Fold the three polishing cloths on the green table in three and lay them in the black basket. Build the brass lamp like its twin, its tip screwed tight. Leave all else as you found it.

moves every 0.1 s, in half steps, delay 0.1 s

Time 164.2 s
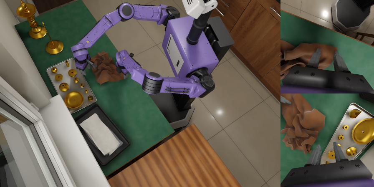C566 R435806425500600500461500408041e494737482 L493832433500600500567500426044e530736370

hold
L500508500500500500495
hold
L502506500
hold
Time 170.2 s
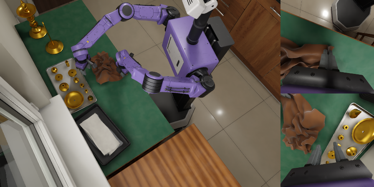C566 R435806425500600500461500408041e494737482 L493832433500600500567500426004e530735371

L500508500
hold
hold
L500506500
hold
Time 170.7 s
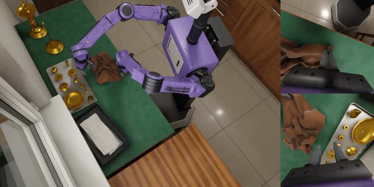C566 R435806425500600500461500408041e494737482 L493832433500600500567500426004e530735371

hold
L500508500
hold
hold
hold
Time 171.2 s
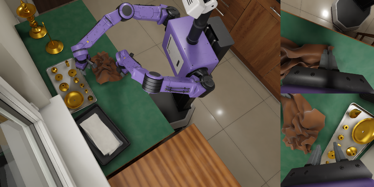C566 R435806425500600500461500408041e494737482 L493832433500600500567500426004e530735371

L500506500
hold
hold
L500508500
hold
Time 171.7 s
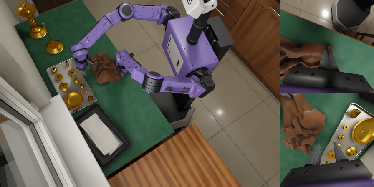C566 R435806425500600500461500408041e494737482 L493832433500600500567500426004e530735371

hold
hold
L500506500
hold
hold
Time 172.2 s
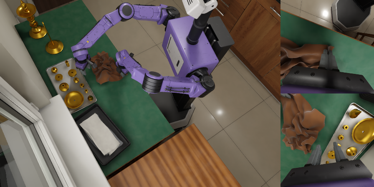C566 R435806425500600500461500408041e494737482 L493832433500600500567500426004e530735371

L500502500
hold
L500502500500500500495
L502498498
L502496498
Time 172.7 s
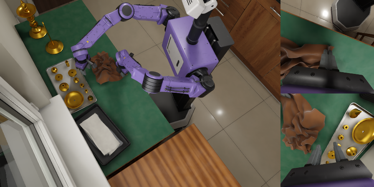C566 R435806425500600500461500408041e494737482 L493832433500600499567500426003e530735371

L502494498
L502492498502500498500
L503490496502498498500
L510490490500494500500
L520490480500492500500
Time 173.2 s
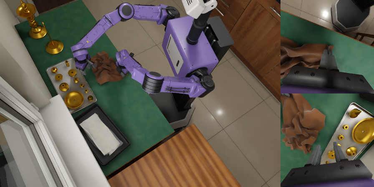C566 R435806425500600500461500408041e494737482 L493831433500600500567500426003e531734370

L531490470500490500500
L539490461500490500500e516472460
L540492455500490500500
L538494455500490500500
L535496456500488498500
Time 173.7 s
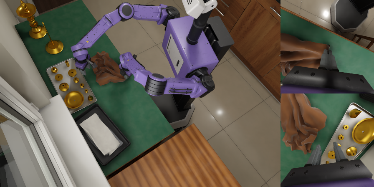C566 R435806425500600500461500408041e494737482 L500829426500600500572501431003e534728364

L535498456498490498500
L536498454498490498500e522480464
L536498452498490500500e522482462
L537500450500490500500
L537498450500490500500
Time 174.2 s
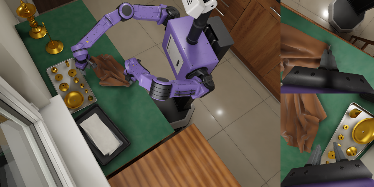C566 R435806425500600500461500408041e494737482 L507828416500600500578500437003e538723356

L531500457500492498500
L523500468500494500500
L512500482
L506500491498498500500
hold
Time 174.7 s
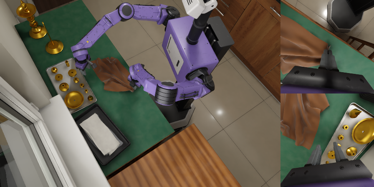C566 R435806425500600500461500408041e494737482 L514828408500600501581501441003e543720349

L500500500
hold
R502500502500498500500
R514500513500492500500
R529500528500484500500
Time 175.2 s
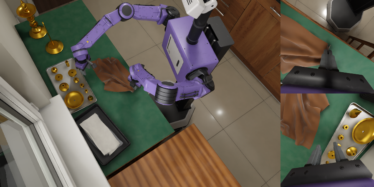C566 R435806425500600500461500408041e494737482 L514828407500600500581500441003e543719350

R547502548500476500500
R559502561500470500500
R568506569500466500500
R568508567500464500500
R566510565500462498500
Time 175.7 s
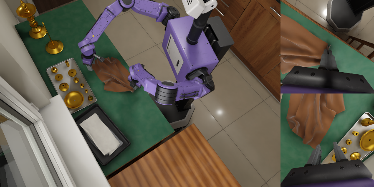C566 R445807435499600500478500402041e495731499 L514828407500600500581500441003e543720350

R563512562502462498500
R561516559502462498500
R559520559502464498500
R559528559500464498500
R557532559500464498500
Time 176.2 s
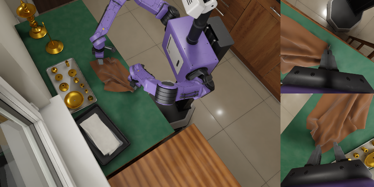C566 R458810448499600500506500400041e500728516 L514828407500600500581500441003e543720350

R554538554500462498500
R549540549500464498500
R543540539500466500500
R536540532502470500500
R528540522502476500500
